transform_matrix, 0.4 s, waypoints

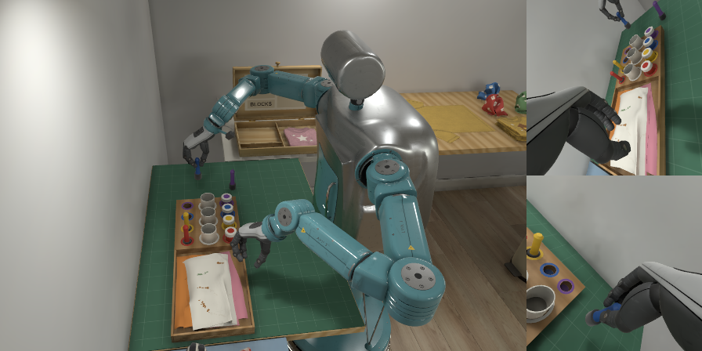R 539 -223 913, 1 -1 -100, 100 8 1, 7, tips 16 33 125, 21 53 125, 4 56 126. L 412 247 927, 12 13 -98, -71 71 0, 30, tips 15 -24 124, 21 -69 125, 4 -69 125. Base. Camera 517 932 1696, -15 -80 -59, -99 15 4
right matrix: -0.077 0.997 0.008 0.539 0.997 0.077 -0.012 -0.223 -0.013 0.008 -1.000 0.913; gripper: 0.007; thumb: 0.016 0.033 0.125; index: 0.021 0.053 0.125; middle: 0.004 0.056 0.126
left matrix: -0.697 -0.706 0.121 0.412 -0.695 0.708 0.127 0.247 -0.176 0.004 -0.984 0.927; gripper: 0.030; thumb: 0.015 -0.024 0.124; index: 0.021 -0.069 0.125; middle: 0.004 -0.069 0.125
base: 0.000 0.000 0.000

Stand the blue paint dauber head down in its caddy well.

right matrix: -0.168 0.985 0.025 0.579 0.986 0.169 -0.012 -0.087 -0.016 0.023 -1.000 0.899; gripper: 0.000; thumb: 0.014 0.038 0.123; index: 0.021 0.051 0.125; middle: 0.005 0.051 0.124
left matrix: -0.698 -0.706 0.121 0.412 -0.695 0.708 0.126 0.247 -0.175 0.004 -0.985 0.928; gripper: 0.029
